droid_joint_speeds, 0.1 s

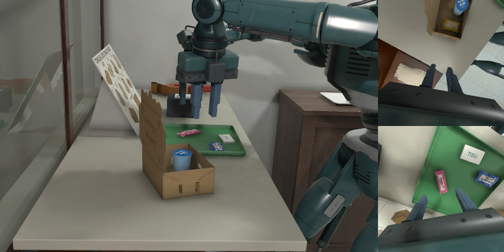R joints 91 81 -99 106 -92 82 1, 397 -426 117, 0 1 -100, -40 92 0, 69. L joints 102 28 -94 72 -73 90 138, 550 136 247, -3 -14 -99, -100 -7 4, 27. Torso joints 371. Base. Camera 839 919 471, -30 -91 -29, -95 30 4

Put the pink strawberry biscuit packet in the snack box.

[-0.36, -0.11, -0.15, -0.09, -0.18, -0.47, 0.09, 0.40, 0.00, -0.01, 0.00, -0.01, 0.00, 0.00, 0.00, 0.75, 0.001, 0.000, 0.000, 0.00]
